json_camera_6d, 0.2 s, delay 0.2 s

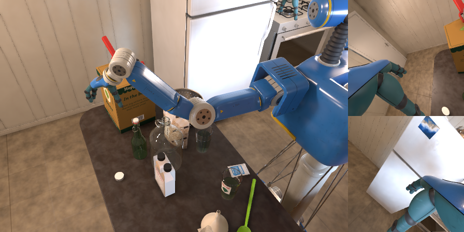R 613 -550 1468, 0 72 69, -45 -62 65, 96, tips 15 -12 123, 21 106 124, 4 106 125. L -251 -55 1005, 0 72 69, 95 22 -23, 96, tips 15 12 123, 24 -105 124, 6 -106 125. Base. Camera 2017, 0 -72 -69
{"right": {"position": [0.613, -0.550, 1.468], "rotation": [-0.895, 0.309, -0.322, -0.446, -0.620, 0.646], "gripper": 0.096, "thumb": [0.015, -0.012, 0.123], "index": [0.021, 0.106, 0.124], "middle": [0.004, 0.106, 0.125]}, "left": {"position": [-0.251, -0.055, 1.005], "rotation": [0.320, -0.659, 0.681, 0.947, 0.220, -0.232], "gripper": 0.096, "thumb": [0.015, 0.012, 0.123], "index": [0.024, -0.105, 0.124], "middle": [0.006, -0.106, 0.125]}, "base": [0.000, 0.000, 0.000]}

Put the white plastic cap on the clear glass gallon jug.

{"right": {"position": [0.613, -0.550, 1.468], "rotation": [-0.895, 0.309, -0.322, -0.446, -0.620, 0.646], "gripper": 0.096, "thumb": [0.015, -0.012, 0.123], "index": [0.021, 0.106, 0.124], "middle": [0.004, 0.106, 0.125]}, "left": {"position": [-0.251, -0.045, 1.013], "rotation": [0.320, -0.659, 0.681, 0.947, 0.220, -0.232], "gripper": 0.088, "thumb": [0.015, 0.004, 0.124], "index": [0.024, -0.093, 0.125], "middle": [0.006, -0.097, 0.125]}, "base": [0.000, 0.000, 0.000]}
